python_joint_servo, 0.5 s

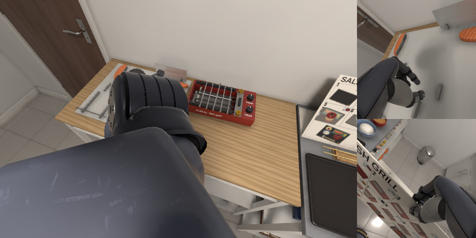R joints -4 124 7 125 93 -68 85, 417 -375 384, -16 14 -98, 73 -65 -21, 0, tips 15 39 125, 22 54 125, 5 50 126, -12 46 121, -27 50 109. L joints -25 6 75 112 7 -78 33, 62 656 90, 0 0 -100, 14 -99 0, 5, tips 15 -32 125, 15 -61 126, 7 -44 74, -10 -40 66, -21 -39 60. Torso joints 846. Base. Head 73 56. Camera 72 67 696, 17 53 -83, 95 -30 0
right.servo_j([-0.075, 2.166, 0.118, 2.188, 1.628, -1.190, 1.482])
right.gripper.move(0.000)
right.move_thumb(0.015, 0.039, 0.125)
right.move_index(0.022, 0.054, 0.125)
right.move_middle(0.005, 0.050, 0.126)
right.move_ring(-0.012, 0.046, 0.121)
right.move_little(-0.027, 0.050, 0.109)
left.servo_j([-0.434, 0.108, 1.310, 1.963, 0.123, -1.367, 0.570])
left.gripper.move(0.005)
left.move_thumb(0.015, -0.032, 0.125)
left.move_index(0.015, -0.061, 0.126)
left.move_middle(0.007, -0.044, 0.074)
left.move_ring(-0.010, -0.040, 0.066)
left.move_little(-0.021, -0.039, 0.060)
torso.move(0.846)
base.move(0.000, 0.000, 0.000)
head.move(1.266, 0.978)

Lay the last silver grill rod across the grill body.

right.servo_j([-0.074, 2.167, 0.119, 2.188, 1.630, -1.191, 1.481])
right.move_thumb(0.014, 0.055, 0.119)
right.move_index(0.021, 0.044, 0.121)
right.move_middle(0.004, 0.045, 0.124)
right.move_ring(-0.011, 0.043, 0.120)
right.move_little(-0.027, 0.049, 0.109)
left.servo_j([-0.776, 0.068, 1.476, 1.734, 0.779, -1.022, 0.008])
left.move_thumb(0.015, -0.033, 0.125)
head.move(1.265, 0.978)
